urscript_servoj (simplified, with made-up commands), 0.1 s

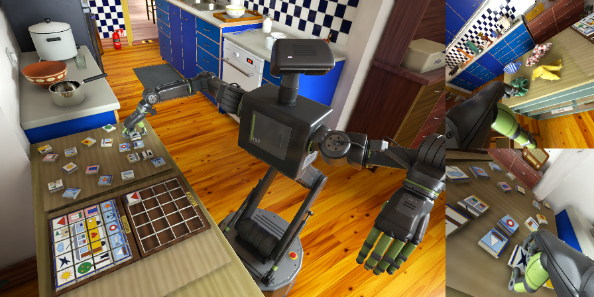R joints 111 119 -115 100 77 -49 3, 290 -625 10, 0 1 -100, 95 -33 0, 26, tips 17 19 107, 16 76 108, 6 44 67, -9 40 60, -21 40 54. L joints 51 109 -15 115 106 -82 19, 325 429 312, 0 0 -100, -100 0 0, 96, tips 15 12 123, 21 -106 124, 4 -106 125, -13 -107 122, -28 -104 102. Torso joints 331. Base. Camera 797 399 813, -59 -52 -62, -68 73 4
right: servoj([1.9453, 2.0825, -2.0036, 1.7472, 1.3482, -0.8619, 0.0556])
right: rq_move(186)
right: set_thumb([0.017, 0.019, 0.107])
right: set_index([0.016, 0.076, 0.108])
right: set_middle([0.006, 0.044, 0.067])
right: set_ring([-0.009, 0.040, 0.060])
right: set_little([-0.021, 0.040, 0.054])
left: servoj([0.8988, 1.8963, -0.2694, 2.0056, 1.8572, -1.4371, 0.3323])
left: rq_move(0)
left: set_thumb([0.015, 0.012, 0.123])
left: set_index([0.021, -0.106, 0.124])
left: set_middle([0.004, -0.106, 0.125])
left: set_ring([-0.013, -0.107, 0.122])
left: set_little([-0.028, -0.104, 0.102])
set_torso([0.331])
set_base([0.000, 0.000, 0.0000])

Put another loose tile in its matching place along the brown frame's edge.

right: servoj([1.9363, 2.0814, -1.9690, 1.7651, 1.3453, -0.8899, 0.0756])
right: rq_move(226)
right: set_thumb([0.017, 0.031, 0.103])
right: set_index([0.018, 0.064, 0.104])
right: set_middle([0.006, 0.044, 0.065])
right: set_ring([-0.009, 0.040, 0.058])
right: set_little([-0.021, 0.041, 0.052])
